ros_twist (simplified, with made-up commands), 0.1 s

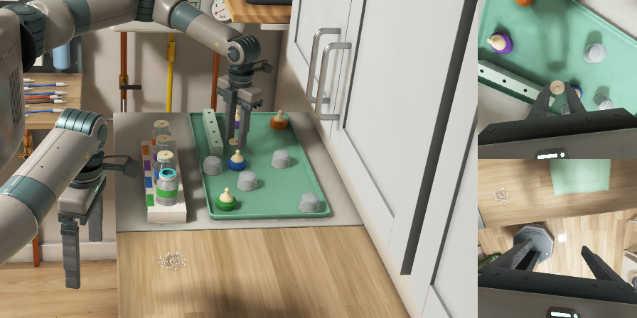R 375 -281 183, 0 0 -100, 0 -100 0, 128. L 570 457 56, 0 0 -100, 78 -63 0, 37. Base. Camera 716 -1343 1052, -6 86 -51, 99 12 8

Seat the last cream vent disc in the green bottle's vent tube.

right_twist: {linear: {x: 0.000, y: 0.000, z: 0.000}, angular: {x: 0.00, y: 0.00, z: 0.00}}
right_gripper: {position: 0.128}
left_twist: {linear: {x: -0.073, y: -0.174, z: 0.110}, angular: {x: 0.00, y: 0.00, z: 0.00}}
left_gripper: {position: 0.033}
cmd_vel: {linear: {x: 0.000, y: 0.000}, angular: {z: 0.00}}
